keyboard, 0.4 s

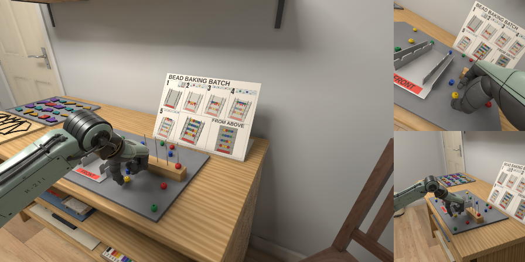R -212 407 506, -15 98 9, 46 -1 89, 18, tips 20 31 149, 20 83 150, 8 52 89, -14 48 79. Base. Camera 1208, 0 45 89, 100 -1 0

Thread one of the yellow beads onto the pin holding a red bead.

> f9 x18 thumb 0 6 0 index 1 -7 0
